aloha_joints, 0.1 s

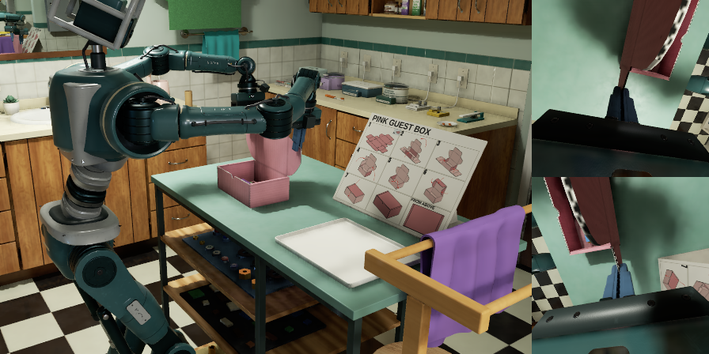R joints 89 29 -79 70 -86 94 -49, 564 -151 184, -2 18 -98, 100 1 -2, 2. L joints 104 23 -108 63 -63 82 -57, 575 132 183, -5 -17 -98, -100 5 4, 2. Torso joints 414. Base. Camera -438 -1459 641, 53 78 -32, 83 -56 0
[1.819, 0.407, -1.878, 1.107, -1.107, 1.425, -0.986, 0.02, 1.554, 0.512, -1.374, 1.223, -1.500, 1.644, -0.856, 0.02, 0.414, 0.000, 0.000, 0.000]

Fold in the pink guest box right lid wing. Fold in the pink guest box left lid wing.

[1.827, 0.415, -1.884, 1.130, -1.107, 1.414, -0.923, 0.00, 1.553, 0.526, -1.373, 1.255, -1.504, 1.634, -0.775, 0.00, 0.414, 0.000, 0.000, 0.000]
